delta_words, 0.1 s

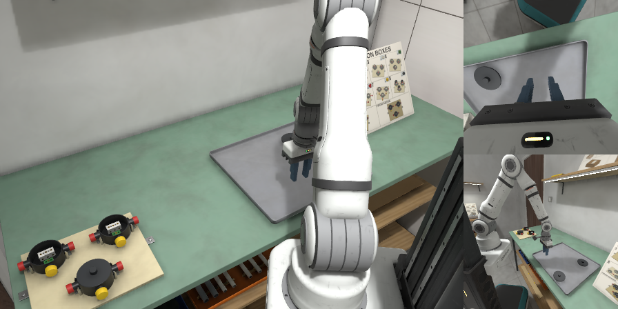R 202 728 861, 0 100 0, -91 0 -42, 30. Base. Camera 824, 0 60 80, 100 0 0

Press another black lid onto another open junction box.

R right 53 away 32 tipaway 0 B500500500
